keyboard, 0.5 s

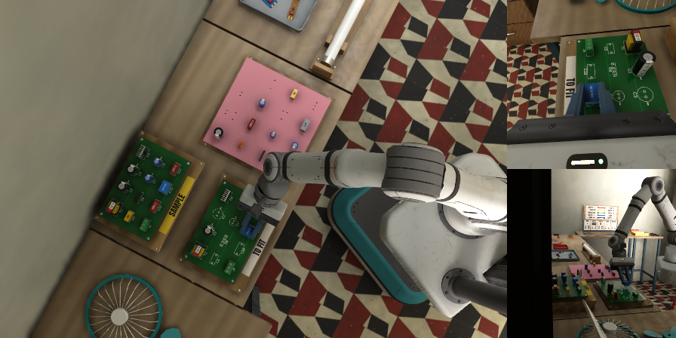R -17 1389 -32, -35 66 -67, -89 0 46, 20. Camera 1430, 0 100 9, 100 0 0

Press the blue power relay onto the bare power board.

> a1 f7 x20
